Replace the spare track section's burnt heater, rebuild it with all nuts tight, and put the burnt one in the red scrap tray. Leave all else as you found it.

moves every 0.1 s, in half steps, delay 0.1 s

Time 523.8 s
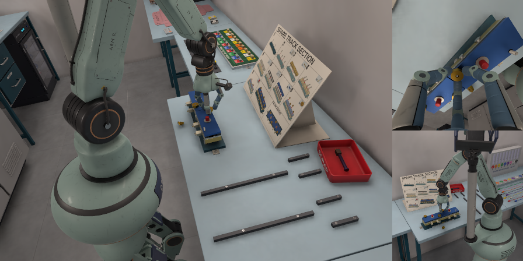C539 R493648460500600500403500475021t500481647i517508646m485509647e459515422

R500500500500612500500t500514494i485492492m516490491
R500500500500612500500t500514493i483492491m517488490
R500500500500614500500t500515492i481492489m518486488
R500500500498614501500t500516492i480492489m519486488
R500500500498614501500
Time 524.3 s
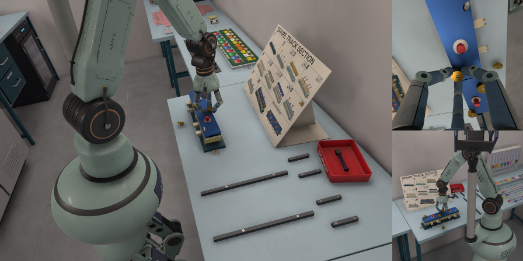C539 R493648460500600500432500573019t500482646i516508646m486510646e459515422

R500500500500614500500
R500500500500612500500
R500500500500614500500
R500500500500614500500i480492489m519485488
R500500500500612500500
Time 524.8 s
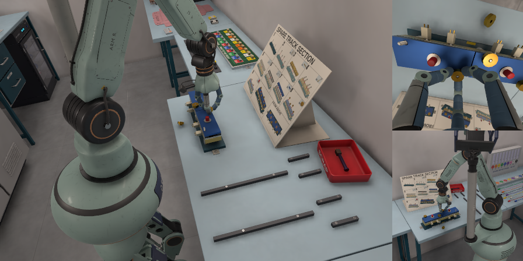C539 R493648460500600500532500595019t500483646i516508646m486510646e459515422

R500500500500614500500
R500500500500614500500
R500500500500612500500
R499500498500612500500
R499500498500614500500
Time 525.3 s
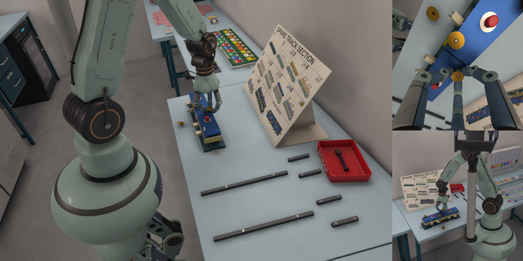C539 R493648460500600500599500516019t500483646i516508646m486509647e459515422

R500500500500614500500
R499500498500614500500i479493489m519484488
R499500498500614500500
R497500499500612500500
R497500499500612500500
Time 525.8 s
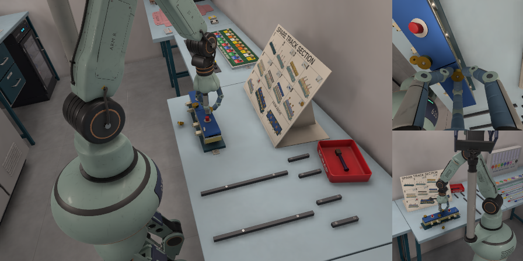C539 R493648460500600500561500421019t500483646i515509646m485509647e459515422

R499500498500612500500
R497500499500614500500
R497500499500614500500
R497500499500606500500
R498500501500568500500
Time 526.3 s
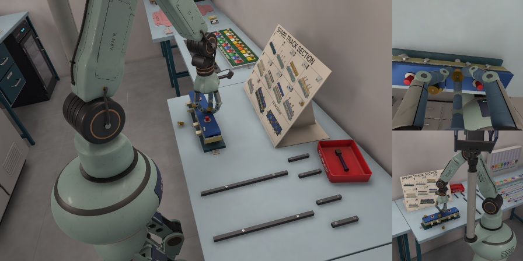C539 R493648460500600500461500408019t500482646i515508646m485509647e459515422

hold
hold
hold
R498500501500486500500t500508496i489496495m510492494
R498500501500466500500t500499500i499500500m501500500
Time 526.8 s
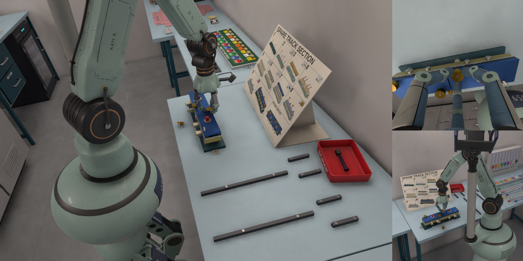C539 R493648460500600500455500411019t500482646i515509646m485509647e459516422

R498500501500432500500t500498500i502501500m498501500
R498500501500400500500t500496500i504502500m497502500
R498500501500386500500
R500500500502382499500t500499500
R502500499502382499500m499501500
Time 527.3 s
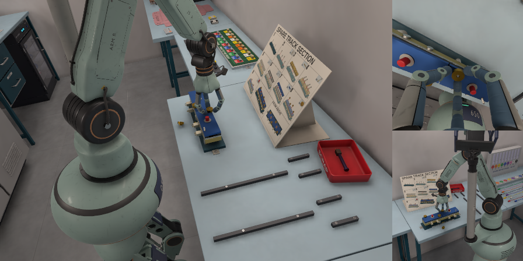C539 R493648460500600500541500409028t500478646i519511646m481510647e459515422

R502500499500384500500m498502500
R500500500500386500500t500499500m498501500
R500500500500384500500i501500500
R500500500500382500500
R501500502500384500500t500499500
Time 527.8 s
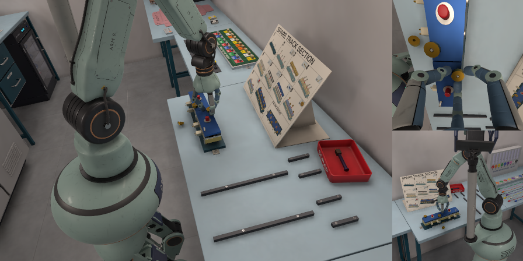C539 R493648460500600500600500495030t500477646i520511646m479512647e459515422

R501500502500384500500
R500500500500384500500
R500500500500384500500
R500500500500386500500
R500500500498384501500
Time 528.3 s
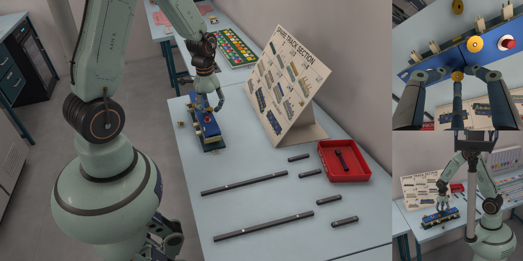C539 R493648460500600500549500587031t500477646i520511646m479512647e459515422

R500500500498384501500
R500500500500382500500
R500500500500384500500
R500500500500384500500
R500500500500384500500
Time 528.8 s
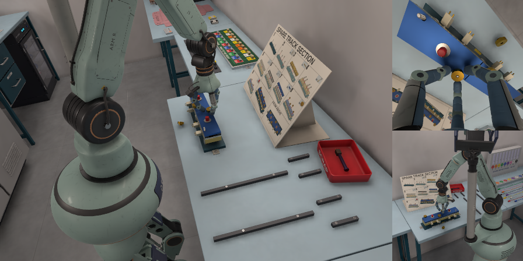C539 R493648460500600500444500583031t500477646i520511646m479512647e459515422

R500500500500384500500
R500500500500386500500
R500500500500386500500
R500500500500386500500
R500500500500384500500
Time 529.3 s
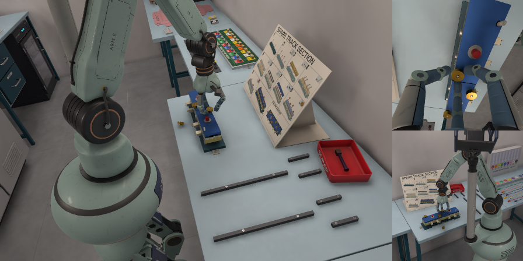C539 R493648460500600500401500488031t500477646i520511646m479512647e459515422

R500500500500392500500
R500500500500434500500
R500500500500476500500
hold
hold
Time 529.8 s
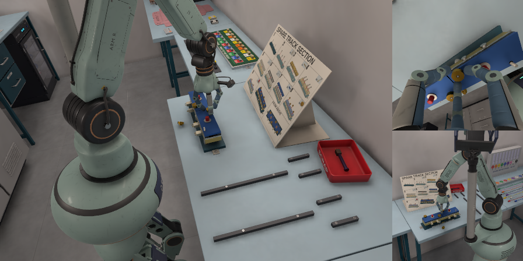C539 R493648460500600500420500440031t500477646i520511646m479512647e459515422

Rt500504500i497498500m506497499
R500500500500502500500
R500500500500506500500t500504500i497498500
R500500500500514500500t500504500i496498500m502499500
R500500500500530500500t500500501m499500500
R502500499500546500500t500503498i496498498m505497497
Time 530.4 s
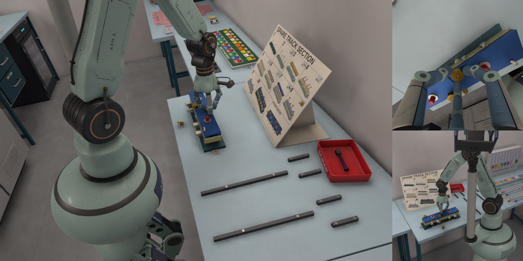C539 R493648460500600500415500447022t500481647i517509647m484510647e459515422

R500500500500564500500t500509495i489495494m513492493
R500500500500578500500m512492494
R501500502500582500500t500509496i487496494m513491493
R501500502500584500500t500510496i485496493m515490492
R500500500500586500500m514490492
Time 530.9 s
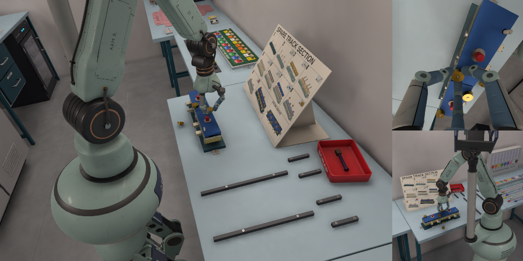C539 R493648460500600500401500511019t500483645i517507646m485510646e459516423

R500498500500586500500t500511495i483495492m516488491
R501498502500586500500t500513494i481494490m518487489
R501500502500584500500t500514493i480494489m519487488
R501500502500586500500t500512494i481495490m516488489
R501498502500584500500t500513493i479494489m518487488
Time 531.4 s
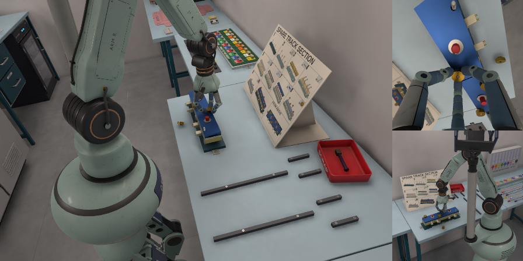C539 R493648460500600500440500580019t500483646i516507645m485509646e459516422

R501498502500586500500
R501498502500586500500i479495489
R501498502500586500500m518487488
R501498502500584500500
R501498502500584500500
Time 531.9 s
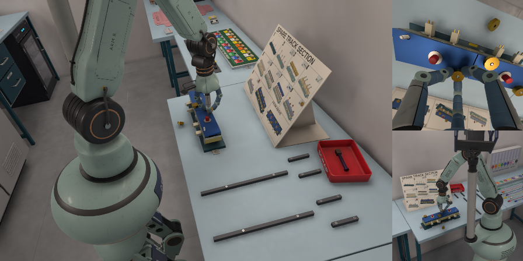C539 R493648460500600500517500599019t500483646i516507645m485509646e459516423

R501498502500586500500
R503498501500586500500
R503498501500584500500
R500498500500584500500t500514493i480496489
R502498499500586500500
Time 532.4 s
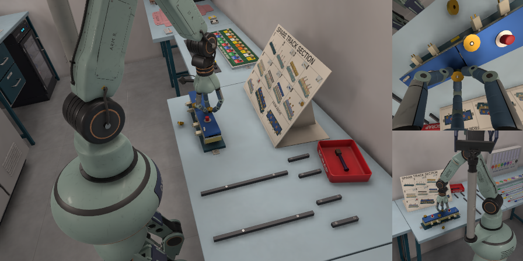C539 R493648460500600500583500556019t500482646i515507645m485508646e459516423

R502498499500586500500
R500498500500584500500
R502498499500584500500
R502498499500584500500t500511495i483498493m516489491
R500498500500586500500t500510496i485499494m515490492
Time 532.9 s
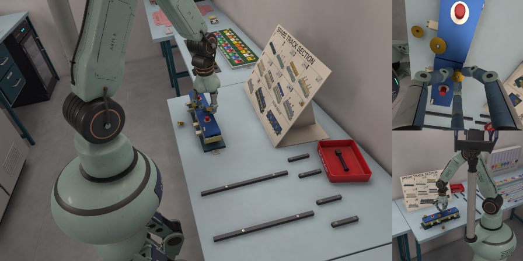C539 R493648460500600500598500478019t500482646i515508645m484508646e459516423

R500498500500584500500t500512495i483498492m517489490
R500498500500584500500t500509496i486499494m515490492
R499498498500586500500
R499498498499586498500
R500500500499586498500
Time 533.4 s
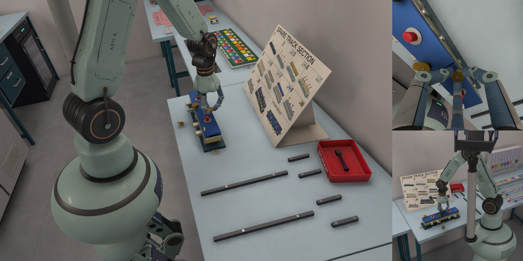C539 R493648460500600500551500414019t500483646i515508646m484509647e459516423

R500498500500584500500t500510495i483498492m516488490
R500498500500582500500t500511494i481497490m518485488
R500500500500558500500t500513494i478498489m519483487
R499498498500532500500t500512494
R500500500500490500500i477500489m517481487
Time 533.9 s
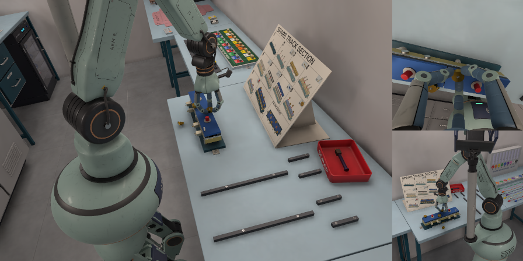C539 R493648460500600500488500401019t500484645i516506645m486512646e459516422

Ri477501489m516481487
hold
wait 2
Rt500508497i486498494m513489493
Rt500502499i496500499m503497499
Rt500498500i501501500m499501500
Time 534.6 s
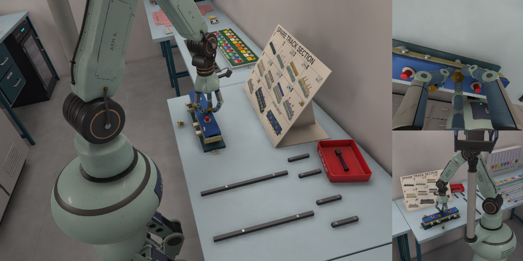C539 R493648460500600500495500400019t500483645i516506645m485512647e459516423

Rt500496500i503502500m497501500
Ri502502500m497501500
hold
hold
Rt500499500i501502500m498500499
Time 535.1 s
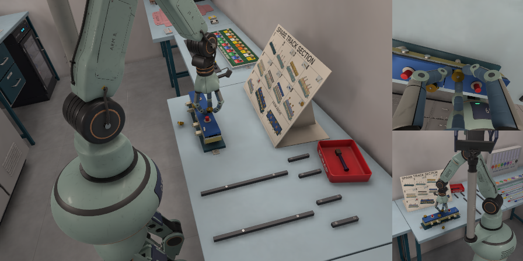C539 R493648460500600500495500400027t500479645i519508646m482513647e459516423

Rt500498501i501503501m498499500
Rt500497501m498499500
R500492500i501502501
R500472500
R498458501500494500500i501501500
R490458502500476500500
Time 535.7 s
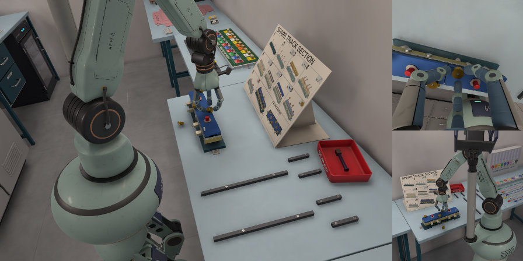C539 R493643460500600500496500400031t500476646i520511647m480512647e456513420

R480470504500452500500m499500500
R467484505500430500500
R457492507500412500500
R456496508500400500500
R459498506500396500500
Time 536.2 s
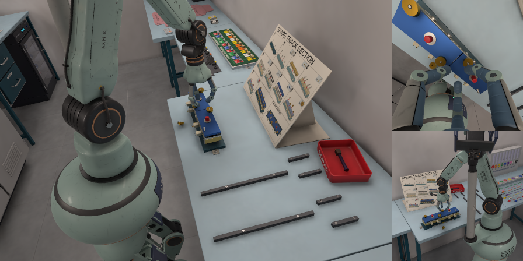C539 R484638462501600500562500421032t500476646i521512647m479512647e450510417

R460500504500394500500
R462502503501392502500
R462504503501392502500
R464506502500392500500
R466510502500392500500
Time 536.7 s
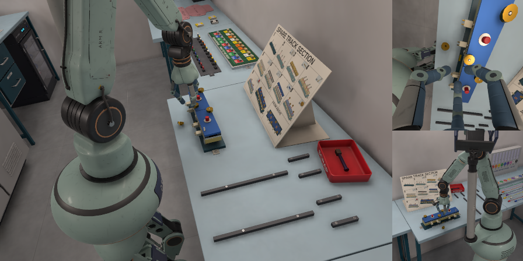C539 R473639463501600501599499512032t500476646i521512647m479512647e446509416

R466514502501394502500
R468518501501394502500
R470520502500392500500
R470522502500392500500
R470526502500392500500
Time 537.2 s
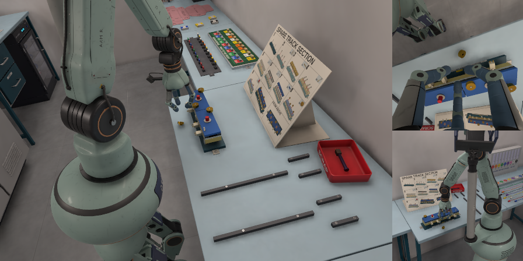C539 R464644463500600501542500591032t500476646i521512647m479512647e445509419

R475532502500392500500
R480536504500394500500
R492540508500400500500
R501542508500410500500
R508536508500430500500
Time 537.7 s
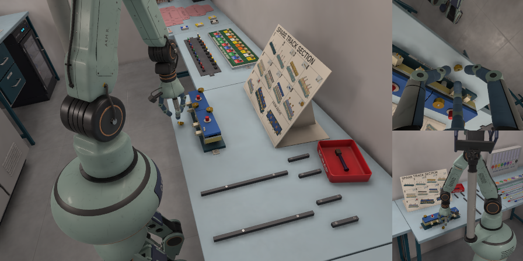C539 R461654464500600500450500587032t500476646i521512647m479512647e448514429

R511526506500452500500
R508514503500476500500
hold
hold
hold
hold
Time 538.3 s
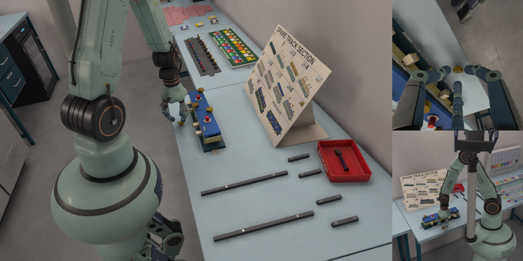C539 R462658465500600500433500574032t500476646i521512647m479512647e450516432

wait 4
R502504504t500505500i495498500m504497500
R501506508
R502508510t500505500i495498500m504497500
R502508510t500505500i495497500m505497500
R502506510t500505500i495497500m505497500
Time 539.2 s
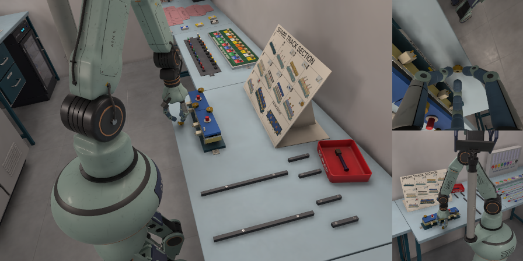C539 R463659467500600500433500574020t500483646i516509647m484509647e451518434

R503506507t500505500i495497500m505497500
R502504506t500505500i495497500m505497500
Rt500505500i495497500m505497500
R500500500t500505500i495497500m505497500
Rt500505500i495497499m505497499
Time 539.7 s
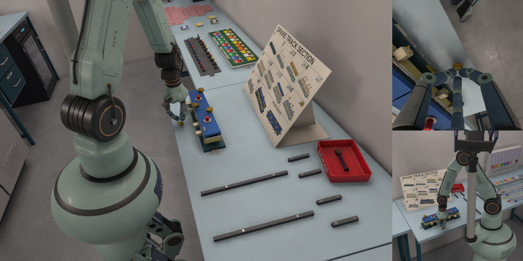C539 R463660468500600500433500574004t500491647i508505647m491505647e452519436

Rt500505500i495497499m505497499
Rt500502499i497498498m503498498
Rt500504498i494496497m506497497
R499502498i493496497m506496497
R499506498
R498506496t500504498m506497497
